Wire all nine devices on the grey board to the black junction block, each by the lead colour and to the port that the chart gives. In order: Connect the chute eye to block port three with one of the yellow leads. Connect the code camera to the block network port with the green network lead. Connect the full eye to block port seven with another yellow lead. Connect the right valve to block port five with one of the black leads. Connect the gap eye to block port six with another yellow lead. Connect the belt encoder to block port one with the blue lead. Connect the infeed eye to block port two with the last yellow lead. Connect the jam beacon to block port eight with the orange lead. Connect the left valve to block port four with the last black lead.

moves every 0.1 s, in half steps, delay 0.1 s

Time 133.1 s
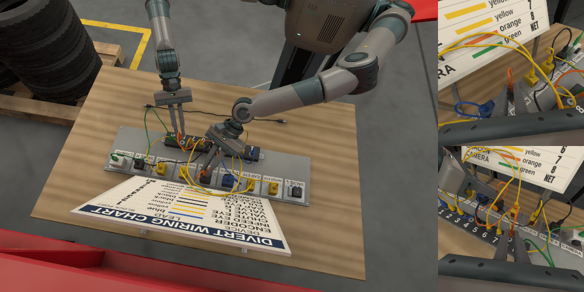C566 R469706351513570430402500483013e451644482 L492707316455571445423500563013e603634370

R502510502 L488496510
R504512502 L494496506
R504512502
R504512502 L506498500e504520494
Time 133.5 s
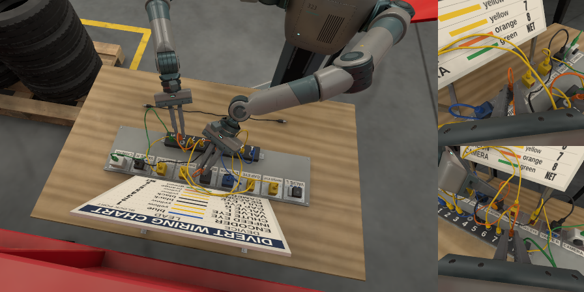C566 R469708351513570430402500483013e451645481 L490707317455571445423500564013e601635372

R504510502 L516498496e510520486
R504508502e502498490 L522496492
R504504500 L524496492
R504500500 L518494494
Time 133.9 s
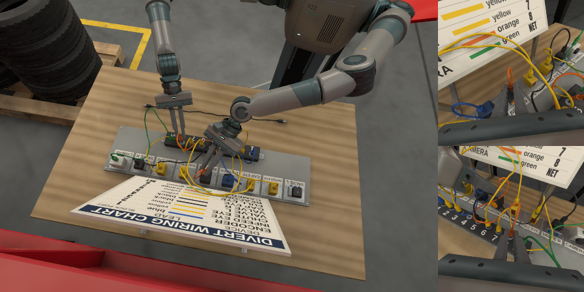C566 R469710351513570430402500483013e451646481 L492707316455571445423500564013e603636370

R502500502
hold
hold
hold
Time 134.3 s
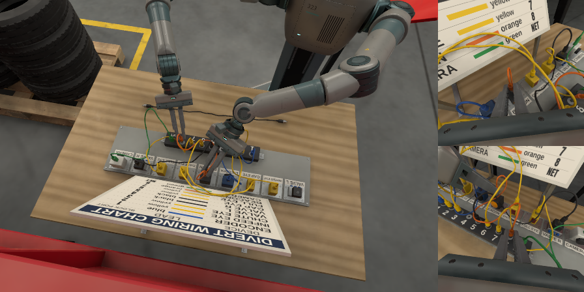C566 R469710351513570430402500483013e451645481 L493707315455571445423500564013e605636369

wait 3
R504496500
hold
hold
R504496502 L502496502500506500500
L502496502500512500500
L504496502500522500500
L504498502500530500500
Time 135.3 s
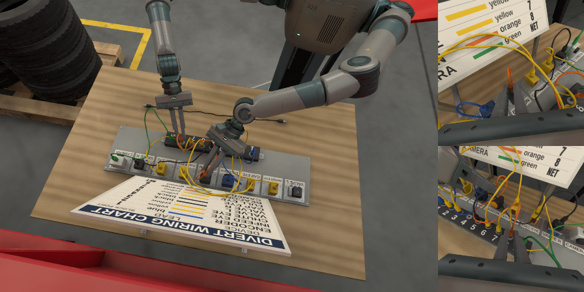C566 R469710350513570430402500483013e451645481 L493706315454571446424500565013e606636368

L504498502500536502500
L504498502500540502500
L504496500500540502500
L504496500500540502500
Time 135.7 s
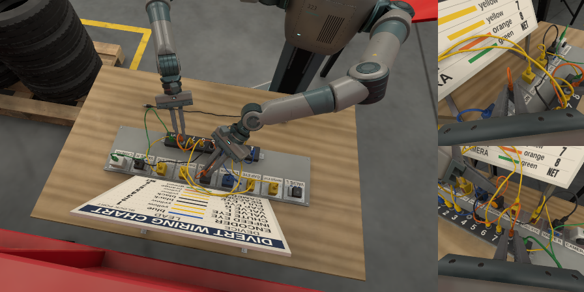C566 R469710351513570430402500482013e451645481 L493707315445571456438500578013e612638364

L504496500500536500500
L502496502500532500500
L502498504500526500500
L504498504500518502500
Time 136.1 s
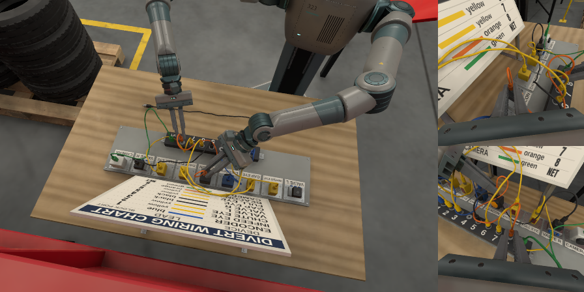C566 R469710351513570430402500483013e451645481 L493706315437571469456500590013e617643360

L504498502
hold
L502496502500502500500
hold
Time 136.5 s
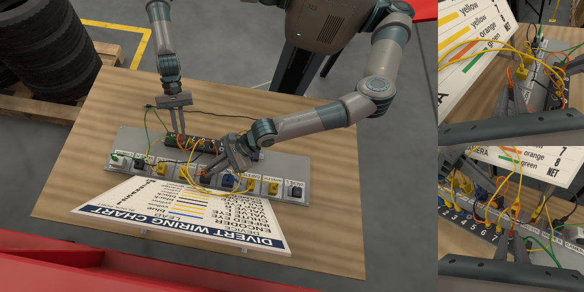C566 R469710351513570430402500483013e451645481 L493706315434570474463499593013e619646358

hold
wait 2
R504498500 L504500502
R504502500 L504502502
R504506500 L504506502
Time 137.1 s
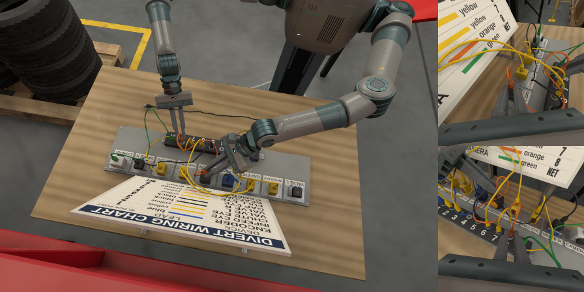C566 R469710351513570430402500483013e451645481 L493706315434571475464499593013e619646358

R504510502 L504508502
R504508502 L504508502
R504506502 L504506502
R502506502 L504506502
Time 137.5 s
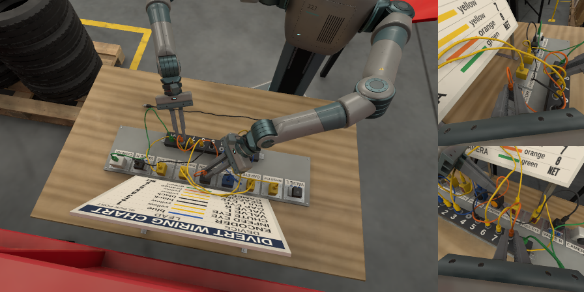C566 R469712350513570430402500483013e451645481 L493708315434570475464499593013e619647358

hold
hold
hold
R504514502 L504514502
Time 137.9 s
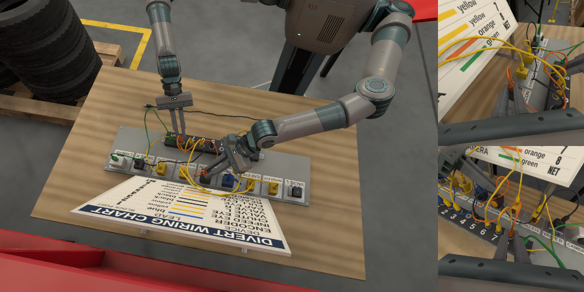C566 R469712350513570430402500482013e451646481 L493708315433570474464499593013e619647358

R504524502 L504526502
R504534502 L504534502
R502540502 L502540502
R502538502 L502536502
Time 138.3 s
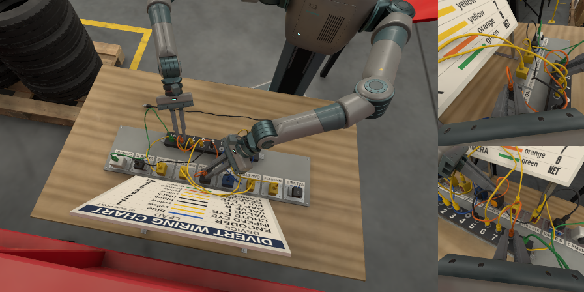C566 R469713350512569428401499483013e451646481 L493709315433569474464500593013e619648358

hold
hold
R502518502 L504520502
R504506502 L504506502
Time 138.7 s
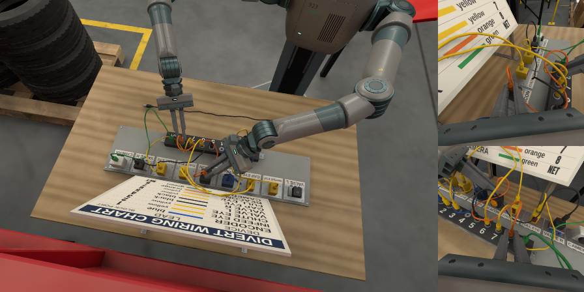C566 R469714350512568427401499483013e451647481 L493710315432568473464500593013e619649358

R504498502 L504498502
R504492502 L504492502
hold
hold
